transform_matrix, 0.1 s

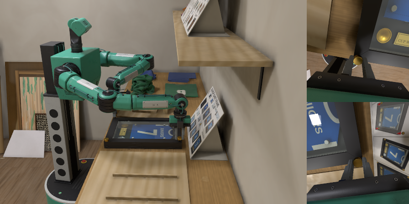R 777 -358 69, 0 0 -100, 99 16 0, 24. L 333 -125 70, -1 1 -100, 17 -99 -1, 24. Base. Camera 926 -1792 831, -19 91 -36, 98 20 -1
right matrix: -0.164 0.986 0.002 0.777 0.986 0.164 0.004 -0.358 0.004 0.002 -1.000 0.069; gripper: 0.024
left matrix: 0.986 0.166 -0.009 0.333 0.166 -0.986 0.007 -0.125 -0.008 -0.008 -1.000 0.070; gripper: 0.024
base: 0.000 0.000 0.000

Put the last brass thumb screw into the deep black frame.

right matrix: -0.165 0.986 0.002 0.777 0.986 0.165 0.004 -0.358 0.004 0.002 -1.000 0.060; gripper: 0.000
left matrix: 0.986 0.167 -0.007 0.333 0.167 -0.986 0.006 -0.126 -0.006 -0.007 -1.000 0.061; gripper: 0.000
